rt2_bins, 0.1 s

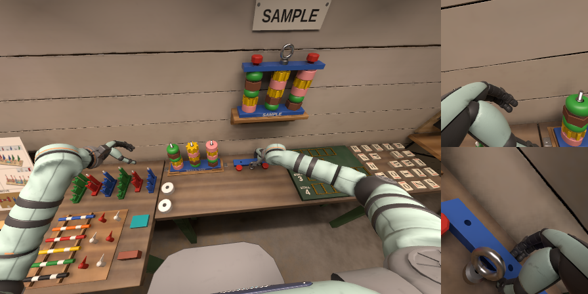R 531 -249 15, 2 0 -100, 100 0 2, 35, tips 13 20 104, 17 65 105, 4 70 105. L 466 282 211, 21 -54 -82, -93 -36 0, 60, tips 13 -3 105, 18 -76 106, 4 -76 105. Base. Head -6 46. Camera 89 -8 634, 67 -7 -74, -10 -99 0

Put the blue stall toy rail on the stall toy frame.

0 129 128 128 128 128 128 110 128 128 128 128 126 128 128 128 128 128 128 128 128 128 128 62 128 128 128 128 128 128 128 128 128 128 128 128 128 128
